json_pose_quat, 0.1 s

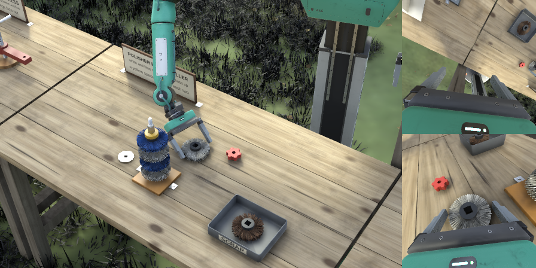R 426 -410 23, 42 67 -61, 85 -53 0, 110. L 475 249 486, 0 0 -100, 0 -100 0, 110. Camera 1862 150 1518, -69 -26 -68, -32 95 -3
{"right": {"position": [0.426, -0.410, 0.023], "rotation": [0.214, -0.785, -0.432, -0.388], "gripper": 0.110}, "left": {"position": [0.475, 0.249, 0.486], "rotation": [0.000, -1.000, 0.000, 0.001], "gripper": 0.110}}

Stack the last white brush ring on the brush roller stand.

{"right": {"position": [0.427, -0.410, 0.021], "rotation": [0.214, -0.786, -0.432, -0.388]}}
